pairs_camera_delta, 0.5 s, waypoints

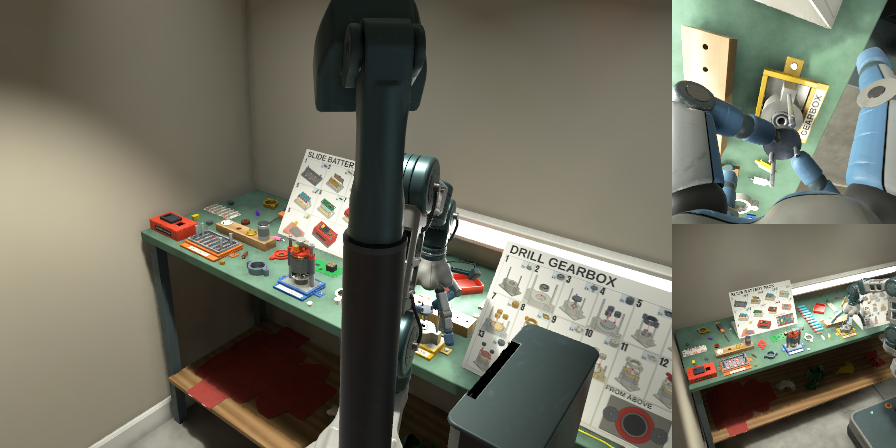R 210 214 1270, -2 91 41, -93 13 -34, 29, tips 0 -23 127, 103 0 153, 0 24 127, -103 0 153. Base. Camera 791, 1 -91 -41

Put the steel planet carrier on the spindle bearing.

position x=+0 y=+9 z=+4 rotation rx=+0.2 ry=+0.0 rz=-0.1 grip=-15 thumb thumb_x=+0 thumb_y=+1 thumb_z=-1 index index_x=+1 index_y=+0 index_z=+0 middle middle_x=+0 middle_y=-2 middle_z=-2 ring ring_x=+0 ring_y=+0 ring_z=+0 | base forward=+0 left=+0 turn_left=+0.0
